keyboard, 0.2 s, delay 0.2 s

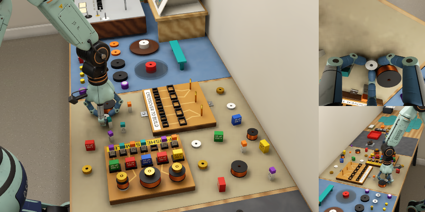R -218 807 946, -1 100 -1, -4 1 100, 30, tips 0 -23 133, 20 12 133, -20 11 133. Base. Camera 809, -3 63 78, 100 5 0

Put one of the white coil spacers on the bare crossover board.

> x9 thumb 0 -2 -1 index 0 1 -1 middle -1 0 -1
